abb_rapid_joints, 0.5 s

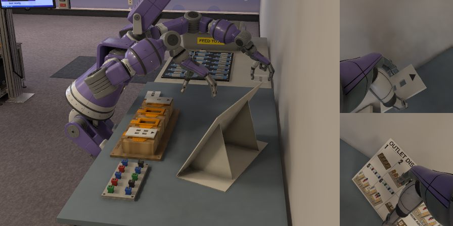R joints 117 91 -54 123 87 -84 33, 432 -360 248, 0 0 -100, 100 0 0, 96, tips 15 -12 123, 21 106 124, 4 106 125, -13 107 122. L joints 139 49 -118 78 82 -45 37, 675 311 97, 0 0 -100, -100 -4 0, 66, tips 15 -4 124, 24 -85 125, 6 -85 125, -10 -42 56. Torso joints 333. Base. Camera 624 -1955 843, -17 90 -39, 98 18 0
T_ROB_R: MoveAbsJ [117.3,90.7,-54.1,123.1,86.7,-84.3,32.8], vmax, fine, tool0;
T_ROB_R: g_MoveTo 96.0;
T_ROB_R: Set_thumb [15.1,-12.0,123.1];
T_ROB_R: Set_index [21.1,105.7,124.2];
T_ROB_R: Set_middle [4.0,106.4,125.3];
T_ROB_R: Set_ring [-12.5,106.8,121.6];
T_ROB_L: MoveAbsJ [139.3,49.3,-118.2,77.7,82.0,-45.3,37.4], vmax, fine, tool0;
T_ROB_L: g_MoveTo 65.9;
T_ROB_L: Set_thumb [15.1,-4.1,124.3];
T_ROB_L: Set_index [23.9,-84.8,125.3];
T_ROB_L: Set_middle [6.4,-85.2,125.3];
T_ROB_L: Set_ring [-9.9,-42.0,55.8];
Set_torso [333.4];
Set_base [0.0,0.0,0.0];

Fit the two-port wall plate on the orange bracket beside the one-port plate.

T_ROB_R: MoveAbsJ [117.3,90.9,-54.1,123.1,86.8,-84.2,32.7], vmax, fine, tool0;
T_ROB_R: Set_thumb [14.9,-11.9,123.1];
T_ROB_R: Set_index [21.1,105.6,124.3];
T_ROB_R: Set_middle [3.9,106.2,125.3];
T_ROB_R: Set_ring [-12.6,106.7,121.6];
T_ROB_L: MoveAbsJ [139.5,49.4,-118.3,78.1,81.8,-45.4,37.6], vmax, fine, tool0;
T_ROB_L: g_MoveTo 51.3;
T_ROB_L: Set_thumb [14.9,-13.3,124.5];
T_ROB_L: Set_index [23.0,-79.6,125.2];
T_ROB_L: Set_middle [6.2,-80.3,124.3];
T_ROB_L: Set_ring [-9.9,-42.0,55.7];
Set_base [-28.5,-26.2,1.4];
